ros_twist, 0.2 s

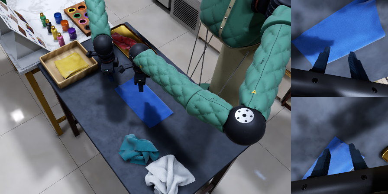R 693 -102 103, -9 -1 -100, -53 -84 5, 41. L 606 37 118, -4 0 -100, -58 -81 2, 41. Base. Camera 992 712 1104, -30 -50 -81, -86 51 0

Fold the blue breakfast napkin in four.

right_twist: {linear: {x: -0.008, y: 0.011, z: -0.025}, angular: {x: 0.12, y: -0.04, z: 0.58}}
right_gripper: {position: 0.041}
left_twist: {linear: {x: -0.048, y: -0.101, z: -0.016}, angular: {x: 0.02, y: -0.19, z: 0.46}}
left_gripper: {position: 0.041}
cmd_vel: {linear: {x: 0.000, y: 0.000}, angular: {z: 0.00}}
